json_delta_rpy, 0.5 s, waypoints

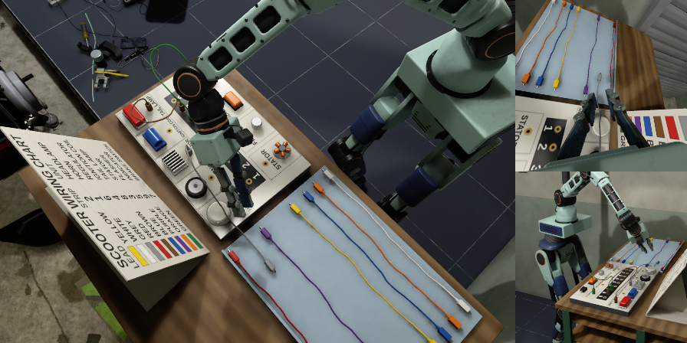R 613 11 147, 5 66 -75, 77 45 45, 24. Base. Camera 729 269 945, -21 -35 -91, -87 50 1

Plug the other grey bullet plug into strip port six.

{"arm": {"position": {"x": 3.5, "y": 89.7, "z": -89.1}, "rotation": {"roll": 2.9, "pitch": 30.9, "yaw": -16.0}}}
